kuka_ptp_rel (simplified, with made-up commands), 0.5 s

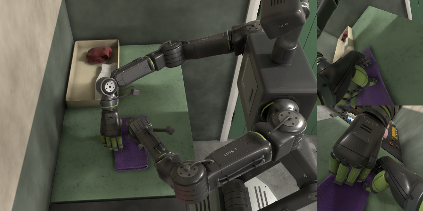R joints 72 7 -72 46 102 -72 -61, 549 31 879, -9 1 -100, -6 100 1, 44, tips 15 15 124, 21 74 126, 4 75 125, -13 75 122, -28 76 109. L joints 86 32 -106 96 99 -36 -33, 470 21 879, 11 -1 -99, -6 100 -2, 44, tips 15 -16 124, 21 -75 125, 4 -75 125, -13 -75 122, -28 -76 109. Torso joints 425. Base. Camera 402 836 1959, 0 -68 -74, -100 0 0

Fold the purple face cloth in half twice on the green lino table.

R: PTP_REL {A1 0.03, A2 -0.28, A3 -0.02, A4 0.33, A5 -0.22, A6 0.19, A7 0.60}
R: GRIP(20.1)
R: SET_thumb({thumb_x 0.2, thumb_y 1.2, thumb_z 0.2})
R: SET_index({index_x 0.1, index_y -7.7, index_z -0.5})
R: SET_middle({middle_x 0.1, middle_y -5.5, middle_z -0.5})
R: SET_ring({ring_x 0.0, ring_y -7.0, ring_z 0.0})
R: SET_little({little_x 0.4, little_y -7.4, little_z 0.0})
L: PTP_REL {A1 0.06, A2 -0.58, A3 0.10, A4 -0.31, A5 -0.14, A6 -0.06, A7 0.42}
L: GRIP(22.2)
L: SET_thumb({thumb_x 0.6, thumb_y 0.7, thumb_z 0.2})
L: SET_index({index_x -0.4, index_y 0.8, index_z 0.1})
L: SET_middle({middle_x 0.0, middle_y 5.7, middle_z 0.2})
L: SET_ring({ring_x 0.0, ring_y 8.5, ring_z 0.0})
L: SET_little({little_x -0.2, little_y 6.9, little_z 0.0})
